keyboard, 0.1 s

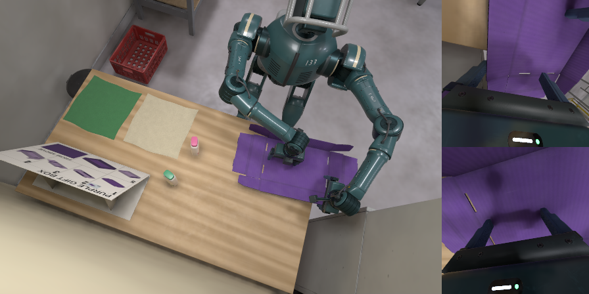R 320 1048 332, 0 100 0, 98 0 -22, 101. L 472 1026 194, 8 93 36, 20 -37 91, 108. Base. Camera 1883, 5 94 35, 100 -5 0

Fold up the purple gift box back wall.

L> d1 r5 w2 x1
